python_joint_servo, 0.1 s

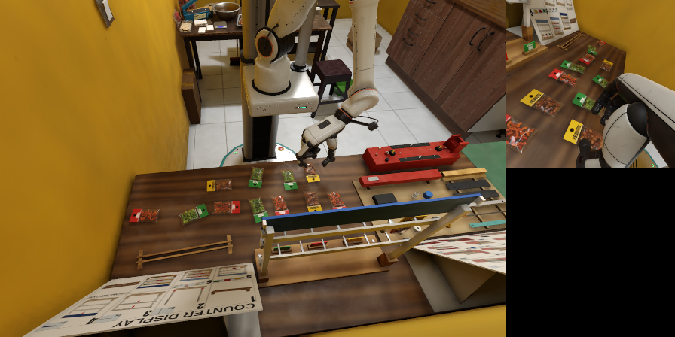R joints -41 26 133 146 -62 15, 436 109 58, 27 -3 -96, 2 -100 4, 35, tips 22 27 162, 22 105 164, 9 62 105, -14 57 94, -30 56 84. Torso joints 573. Base. Camera 940 -200 743, -60 9 -79, 13 99 1
arm.servo_j([-0.724, 0.451, 2.313, 2.540, -1.083, 0.263])
arm.gripper.move(0.035)
arm.move_thumb(0.022, 0.027, 0.162)
arm.move_index(0.022, 0.105, 0.164)
arm.move_middle(0.009, 0.062, 0.105)
arm.move_ring(-0.014, 0.057, 0.094)
arm.move_little(-0.030, 0.056, 0.084)
torso.move(0.573)
base.move(0.000, 0.000, 0.000)

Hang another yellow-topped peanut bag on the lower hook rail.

arm.servo_j([-0.694, 0.422, 2.340, 2.603, -1.025, 0.114])
